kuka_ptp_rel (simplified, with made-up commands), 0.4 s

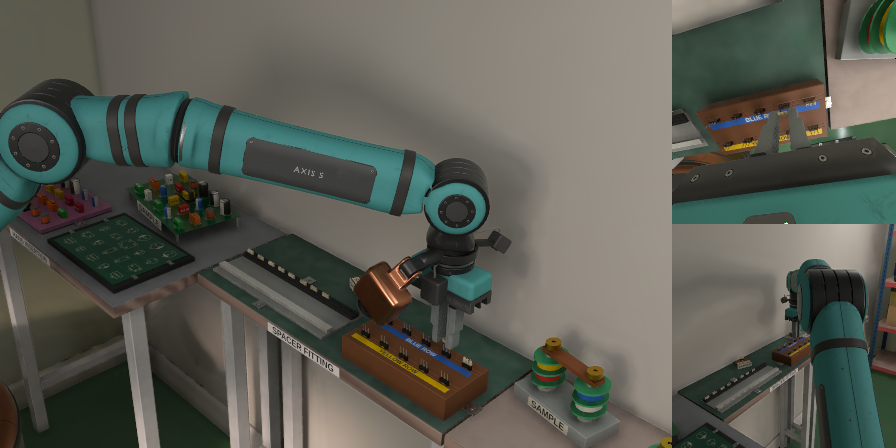R joints 2 42 59 0 78 130, 1041 -33 76, 1 0 -100, 74 -67 0, 14. Base. Camera 959 -1019 764, -7 88 -46, 100 8 1

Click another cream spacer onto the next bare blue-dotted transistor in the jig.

PTP_REL {A1 0.12, A2 -0.10, A3 0.56, A4 0.00, A5 -0.46, A6 -0.12}
GRIP(7.9)
